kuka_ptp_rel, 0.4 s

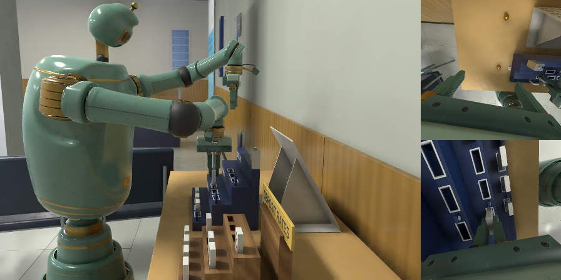R joints 91 5 -89 92 -135 111 -49, 436 47 123, 0 0 -100, -98 -18 0, 11. L joints 115 61 -83 98 156 -141 94, 477 352 323, 0 0 -100, 0 -100 0, 110. Torso joints 281. Base. Camera 580 -1152 441, -13 98 -17, 99 13 1

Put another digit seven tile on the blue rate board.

R: PTP_REL {A1 -0.69, A2 -0.01, A3 -0.41, A4 -0.24, A5 -0.34, A6 -0.66, A7 0.18}
R: GRIP(0.0)
L: PTP_REL {A1 -0.08, A2 -0.07, A3 0.02, A4 -0.17, A5 -0.06, A6 0.00, A7 -0.10}
